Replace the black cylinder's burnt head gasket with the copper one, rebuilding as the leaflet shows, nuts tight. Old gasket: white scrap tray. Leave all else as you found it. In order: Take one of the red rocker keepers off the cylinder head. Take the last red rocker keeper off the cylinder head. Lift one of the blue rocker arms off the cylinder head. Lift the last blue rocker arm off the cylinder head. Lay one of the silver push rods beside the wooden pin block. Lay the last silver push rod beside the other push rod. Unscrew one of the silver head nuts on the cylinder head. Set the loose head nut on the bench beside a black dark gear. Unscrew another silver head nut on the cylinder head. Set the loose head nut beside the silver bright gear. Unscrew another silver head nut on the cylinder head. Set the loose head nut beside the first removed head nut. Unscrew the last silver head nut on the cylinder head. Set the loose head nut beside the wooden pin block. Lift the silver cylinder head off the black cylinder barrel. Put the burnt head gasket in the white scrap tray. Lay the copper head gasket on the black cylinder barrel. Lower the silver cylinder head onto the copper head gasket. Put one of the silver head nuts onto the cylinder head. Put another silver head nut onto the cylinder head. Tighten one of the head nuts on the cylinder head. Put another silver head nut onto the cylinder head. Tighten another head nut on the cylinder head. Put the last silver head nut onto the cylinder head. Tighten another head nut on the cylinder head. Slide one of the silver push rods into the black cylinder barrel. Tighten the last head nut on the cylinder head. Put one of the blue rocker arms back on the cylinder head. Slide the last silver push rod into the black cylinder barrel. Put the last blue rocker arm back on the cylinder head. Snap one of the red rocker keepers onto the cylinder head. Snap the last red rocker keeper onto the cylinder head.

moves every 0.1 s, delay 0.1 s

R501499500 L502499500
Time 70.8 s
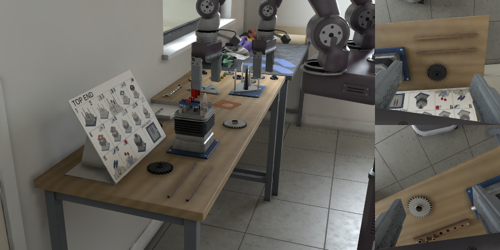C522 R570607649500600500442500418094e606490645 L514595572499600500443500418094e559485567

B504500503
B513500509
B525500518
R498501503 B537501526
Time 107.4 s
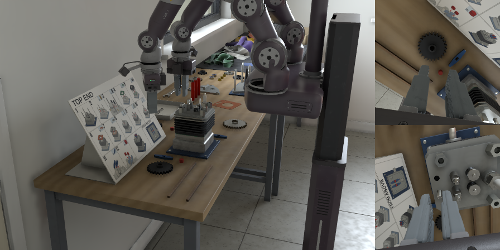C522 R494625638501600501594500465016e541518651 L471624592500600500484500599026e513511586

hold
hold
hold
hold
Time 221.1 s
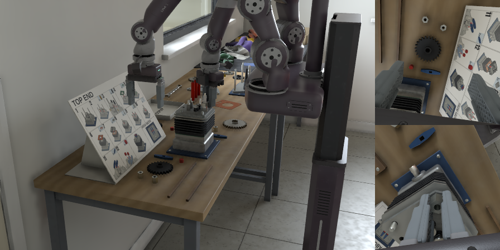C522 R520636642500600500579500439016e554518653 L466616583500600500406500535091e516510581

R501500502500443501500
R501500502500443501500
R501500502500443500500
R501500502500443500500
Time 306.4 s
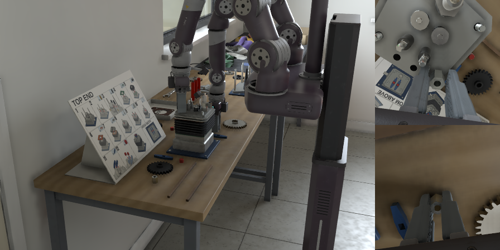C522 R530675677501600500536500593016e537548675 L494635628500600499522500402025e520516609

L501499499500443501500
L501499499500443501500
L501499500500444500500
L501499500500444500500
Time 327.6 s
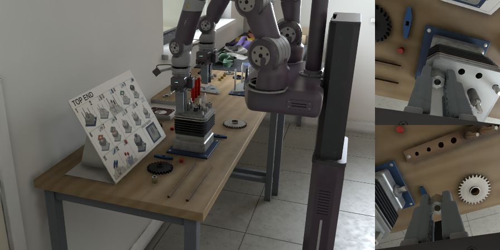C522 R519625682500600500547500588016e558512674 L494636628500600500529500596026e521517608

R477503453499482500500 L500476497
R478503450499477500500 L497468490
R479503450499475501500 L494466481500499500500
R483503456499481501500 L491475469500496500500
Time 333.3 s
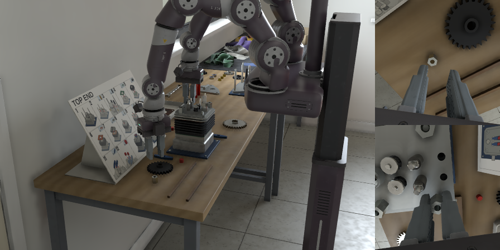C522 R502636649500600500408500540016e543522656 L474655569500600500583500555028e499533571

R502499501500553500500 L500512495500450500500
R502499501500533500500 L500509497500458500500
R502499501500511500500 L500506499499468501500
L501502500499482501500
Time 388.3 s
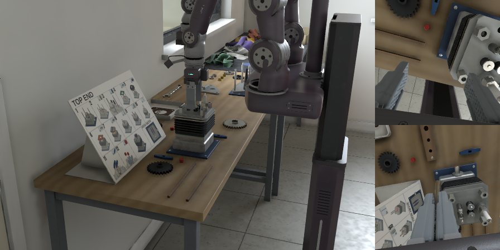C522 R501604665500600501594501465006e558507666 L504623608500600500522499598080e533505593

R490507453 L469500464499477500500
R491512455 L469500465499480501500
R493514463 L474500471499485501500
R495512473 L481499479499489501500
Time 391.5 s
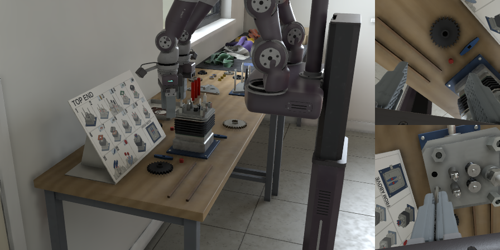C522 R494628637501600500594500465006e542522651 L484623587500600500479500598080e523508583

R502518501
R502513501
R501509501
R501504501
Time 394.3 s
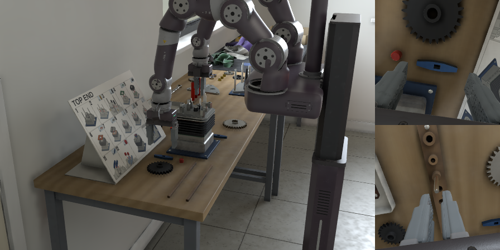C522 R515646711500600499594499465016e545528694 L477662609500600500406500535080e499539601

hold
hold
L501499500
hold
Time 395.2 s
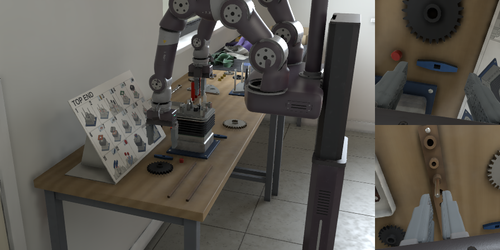C522 R515647712500600500594500465016e544529694 L478662609500600500406500535080e499539601

R501521499 L500523500
R500521500 L500526500
R500513500500500501500 L500524500500500501500
R502506500 L501518499
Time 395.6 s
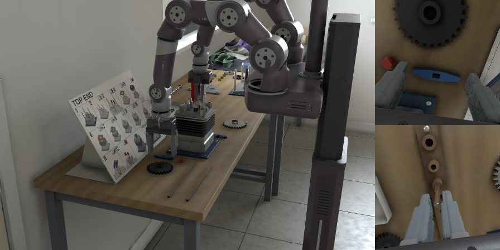C522 R515655712501600500594500465016e542534696 L477671610501600500406501535080e496546602

L502511499
L502505499
hold
R499499499500500500484
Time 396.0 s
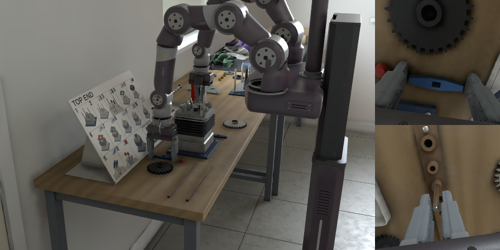C522 R515655712500600500594500465016e541535696 L477675609499600500406499535080e495551603

hold
hold
R501499500
L501501500500500499460
L501501500500500499460
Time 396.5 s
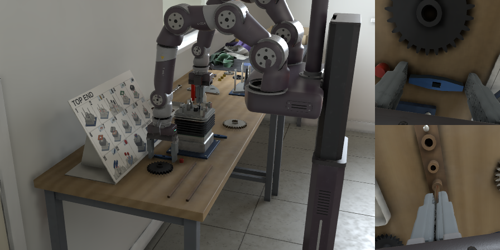C522 R515655712500600500594500465006e541535696 L477675609499600500406499535080e495551603

L501501500500500499460
L501502500500500500490
L501502499499500500490
L501502499499500499490
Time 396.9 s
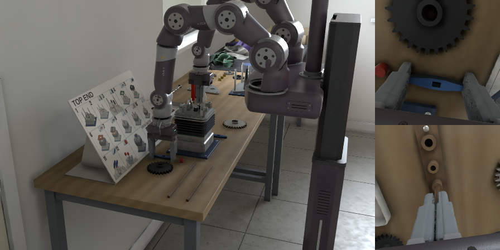C522 R515655712500600500594500465006e541535696 L477675610499600500406499534071e495551603

hold
hold
hold
hold
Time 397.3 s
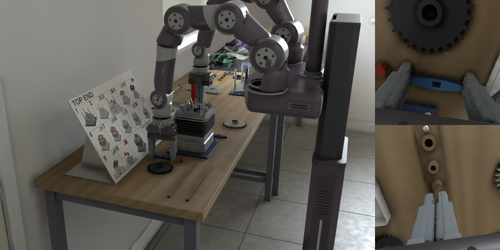C522 R515655712500600500594500465006e541535696 L477675610499600500406499534071e495551603

R500491499 L500490500
R500482499 L500477499
R501473498 L500465498
R500468494 L500458496
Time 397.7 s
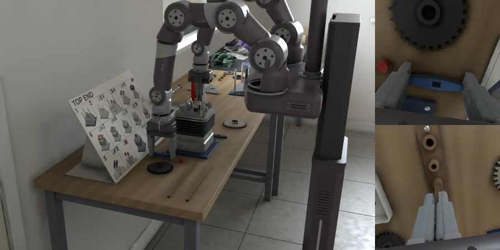C522 R515652712500600500594500465006e542532696 L477671610500600500406500534071e496547603

R497464483 L500454495
R494464472 L499452495
R492466465 L499451496
R491468462 L500451496
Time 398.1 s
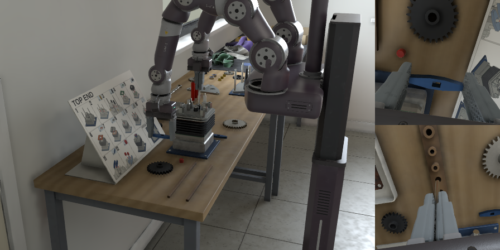C522 R513637705499600501594501465006e548521688 L477652608499600500406499534071e503530599

R491469461 L500451497
R491469461 L500453498
R491469461 L500460498
R491469461 L500469498
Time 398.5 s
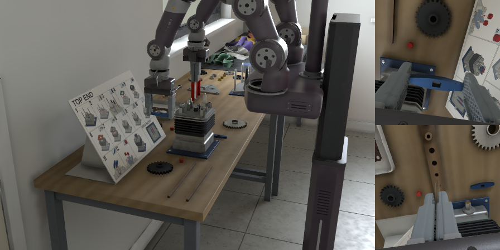C522 R508623689499600501594501465006e553513677 L476631607500600500406500534071e514516594

R491472460 L500483499
R490476457 L500494500
R489482454
R489488453
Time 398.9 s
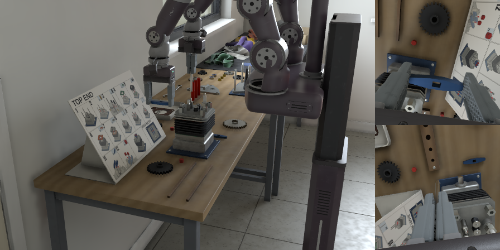C522 R504611671500600501594501465006e556509668 L476623606500600499406500534071e518512593

R490494452
R491498452
R493503460
R494506470499500500500
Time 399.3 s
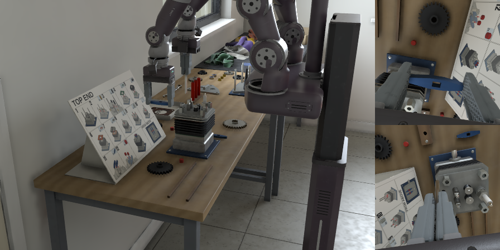C522 R498608651500600501594501465006e554510660 L476623606500600499406500534071e518512593

R497505484
R500502495
hold
hold
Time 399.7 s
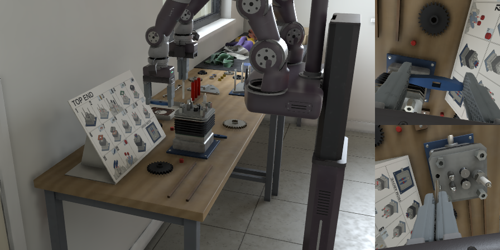C522 R496610643500600500594500465006e551512656 L476623606500600500406500534071e518512593

hold
R501507500
R501515501
R501517501
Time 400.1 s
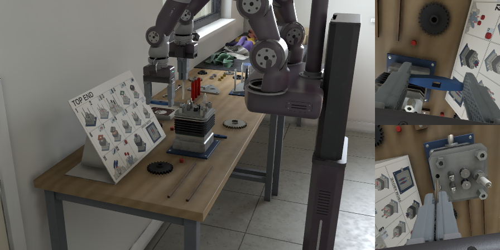C522 R496611643500600500594500465006e550513656 L476623606500600500406500534071e518512593

R501515501
R501511501
R501507501
R502503500
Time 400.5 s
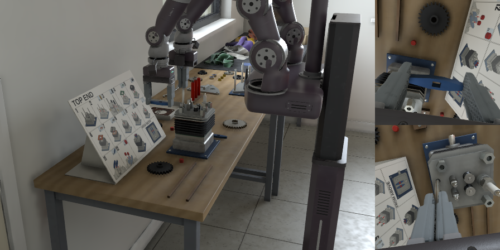C522 R496618643500600500594500465006e547516655 L476623606500600500406500534071e518512593

hold
hold
R501509501
R501520501
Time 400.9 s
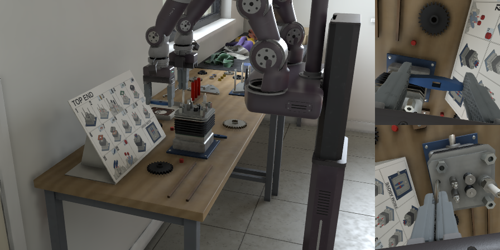C522 R496619643500600500594500465006e547516655 L476623606500600500406500534071e518512593

R501525500
R501525500
R501522500
R501517500
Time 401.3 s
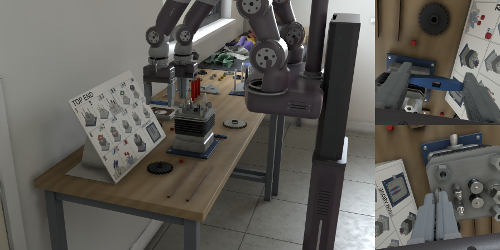C522 R496630643500600500594500465006e542522654 L476623606500600500406500534071e518512593

R501513500
R501509500
R501505500
hold
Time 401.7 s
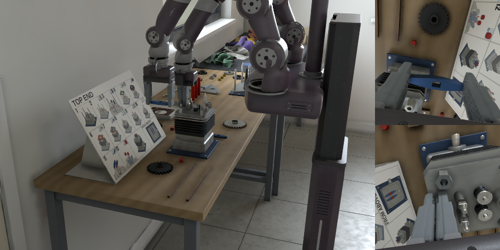C522 R496636643500600500594500465006e539525653 L476623606500600500406500534071e518512593

hold
R501500501500500500510
hold
hold
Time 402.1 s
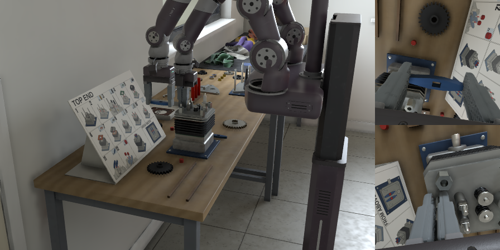C522 R496637643500600500594500465016e539526653 L476623606500600500406500534071e518512593

hold
R502492500
R502480500
R504471502
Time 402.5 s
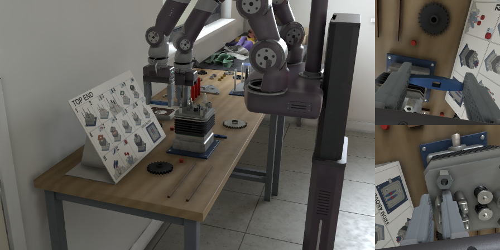C522 R496634643500600500594500465016e540525653 L476623606500600500406500534071e518512593

R509469505
R519478512 L505499507
R530492520 L512500519
R536506525500500500540 L520502530
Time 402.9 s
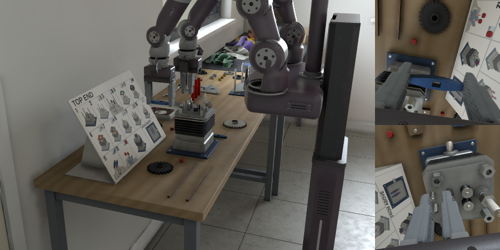C522 R502624646500600500594500465016e547517656 L477623608500600500406500534071e518512593

R536518525500500500540 L526503538
R534526522500500500540 L530503539
R533531519500500499524e500511507 L535503535e506499511
R532533516 L536503528e513495516
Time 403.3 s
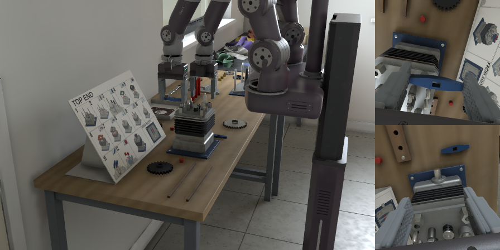C522 R517633656499600499594500465080e552515660 L489625624500600499406500534071e523511601

R530535513501500500500 L531501522501500500500
R527538510 L521500514
R520541507 L510500505
R514539505e486533501 Le499500500
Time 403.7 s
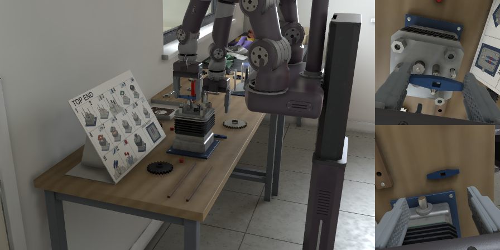C522 R529650661500600500594500465080e548523662 L500625632500600500406500534071e529510607

R508532503e494530501 Le498500500
R505521501e498520500 Le498500500
hold
L502499500
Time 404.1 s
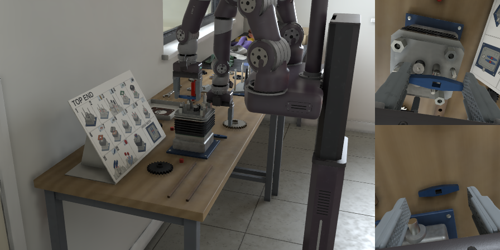C522 R532662662500600500594500465080e544536663 L500626632500600500406500534071e529510607

R501499500
hold
R500506500 L501501500
R500517499 L501504500
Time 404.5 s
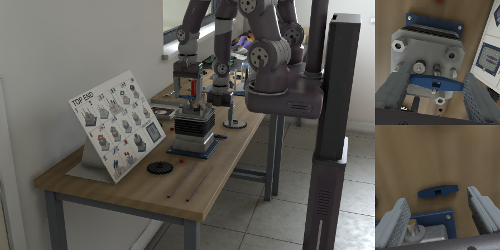C522 R532662662500600500594500465080e544536663 L500626632500600500406500534071e528510607

R500524499 L501506500
R501525500 L501507500
R501520500 L501507500
R501514499 L501508500
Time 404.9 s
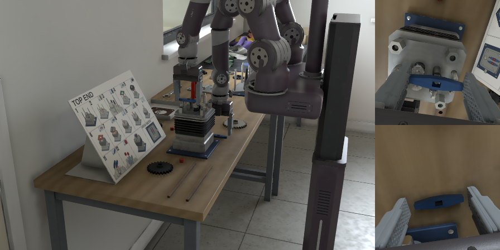C522 R532673662501600500594499465080e539545662 L500629632500600500406500534071e527511609

R501508499 L501506500
Re513505502 L501502500e497502501
R501502500
hold
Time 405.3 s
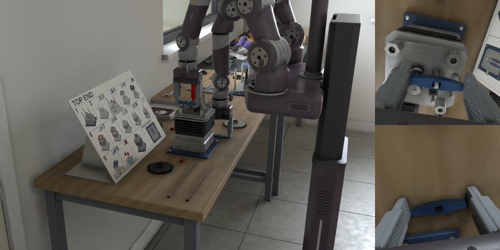C522 R532676662500600500594500465080e540549662 L500631632500600500406500534071e526513610

hold
R501502500500500500460
R501502500500500500460
R501502500500500500460
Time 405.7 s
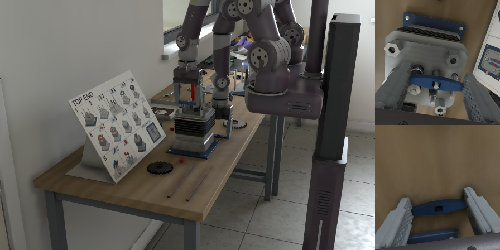C522 R532676662500600500594500465071e541549662 L500631632500600500406500534071e525513610

R501502500500500500490
R501502500500500500490
R501502500500500500490
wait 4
R501488500e513490502 L501500500
R501474500e524478503 L501501500500500500510
R500463499e527471503 L501500500500500500507
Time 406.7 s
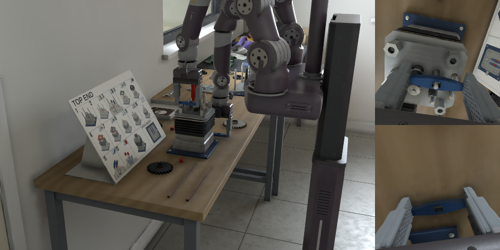C522 R532672662500600500594500465071e544548662 L500632632500600500406500534072e526513610

R499456498e523464502 Le498500502
R497450497e523461501 Le500501500
R495447496e522459501 L501497499e502501499
R493446494 L501487499
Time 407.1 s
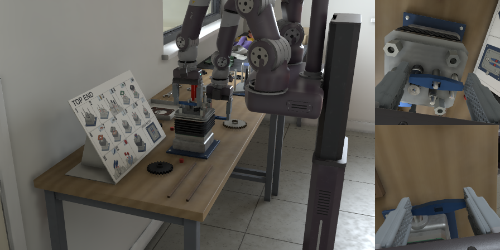C522 R531652661499600500594501465071e555532663 L500632632500600500406500534078e525513610

R491447493 L500478498
R488448491 L499479487
R485448488 L496487475500500500460
R482450486 L492500465500500500460
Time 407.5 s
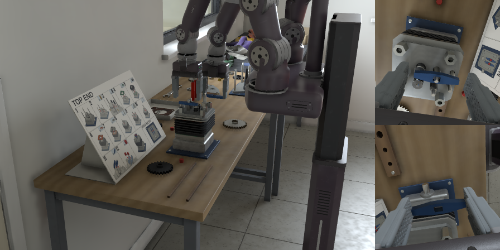C522 R526630659499600500594501465071e565517663 L499624628500600500406500534078e529509606

R478453484 L491513460500500500460
R473457480 L492526462500500500482
R471464476 L494535468
R472480477 L497541474
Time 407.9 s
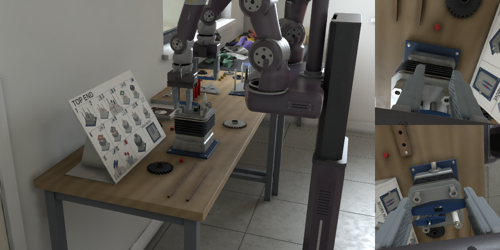C522 R515610651500600501593501465071e569510662 L495632613501600501406500535030e523510599

R475499480499500500500 L499544479
R482521485 L500546485
R489538491 L501546490499500501500
R494540495 L502539495
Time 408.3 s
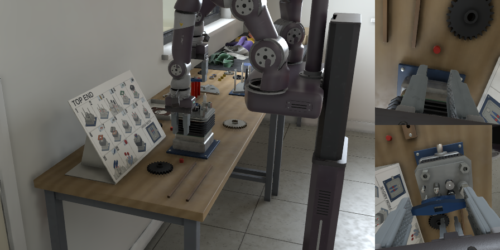C522 R505614644501600500594499465071e560514658 L494651605501600500406501534030e509524599

R497532497 L503529498
R500518499 L503516499
R502505500
R502500500
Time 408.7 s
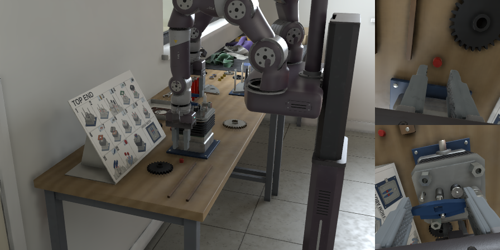C522 R503626642500600500594500465071e552521655 L494662603500600500406500535030e502535601

hold
L500501501
R501502500 L500511501
R501505499e499502500 L500520501e486520505
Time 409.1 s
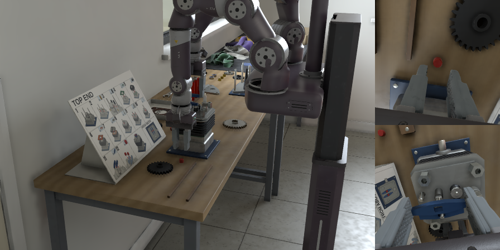C522 R503626642500600500594500465071e552521655 L494663604500600500406500534030e502536601

R501507499 L500523501e486522506
R501507500 L501521500e490521504
R502508501 L502516500
R502507501 L501510500
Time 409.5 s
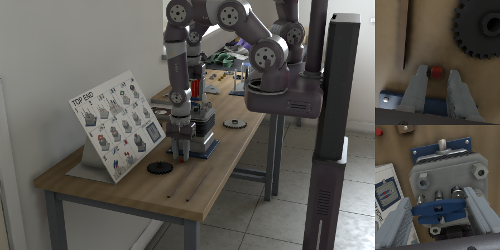C522 R503629642500600500594500465071e552523655 L494673604500600500406500534030e497545603

R502505500 L502505500
hold
hold
L500499500500500500471
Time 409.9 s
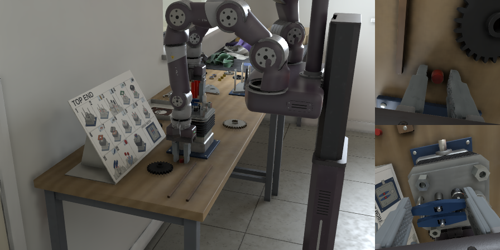C522 R503630642500600500594500465071e551524655 L494675604500600500406500534030e496548603

hold
hold
hold
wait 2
R501502500 L501487500
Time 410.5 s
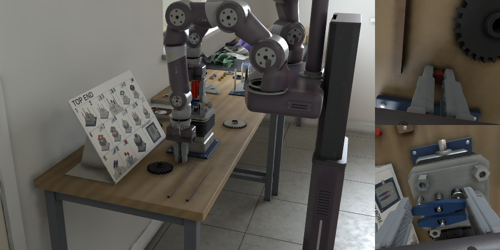C522 R503630642500600500594500465071e551524655 L494675604500600500406500534015e496548603

R500502501 L500475499
R500501500 L498465496
R500501499 L496460492
R501501499e499500499 L494456491e522461483
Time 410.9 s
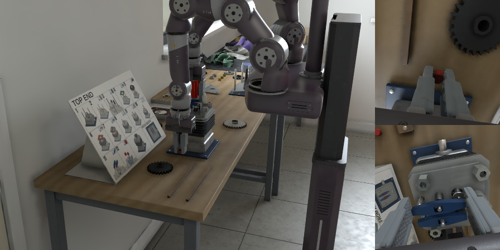C522 R503630642500600500594500465071e551524655 L493663603499600500406499534015e499539601

R502501498e499500498 L493453491
Re499500498 L495451494
R503501498 L495451497e529464489
R504501499 L496452501
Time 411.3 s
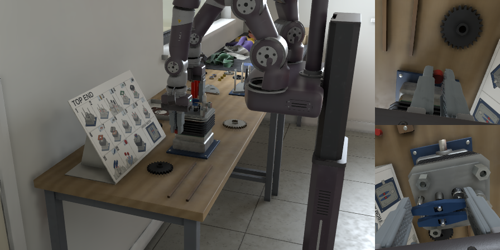C522 R503630642500600500594500465071e550524654 L490642600499600500406499534015e509521594

L498453504
R503501500 L500459506
R503501501 L500470506
R502501502 L500484503
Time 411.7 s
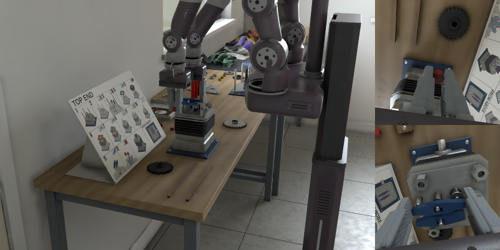C522 R504630642499600500594500465071e551524655 L489624601499600500406499534015e523508591

L501494501
R501501503
R500501503
R500501502
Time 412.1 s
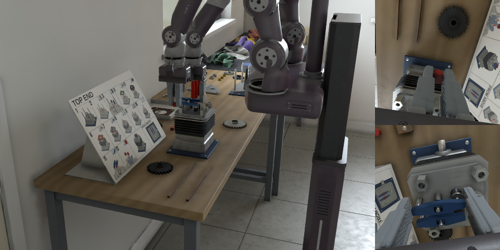C522 R504630642500600499594500465071e551524655 L489622602500600500406500534015e526506590

R500501502
R500501501
R500502500
hold
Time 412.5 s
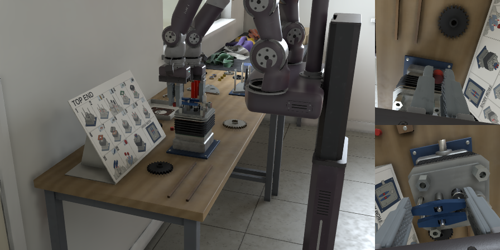C522 R503630642500600500594500465071e551524655 L489622602500600500406500534015e526506590

R502502500
R502503500
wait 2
R501502500
R500501500
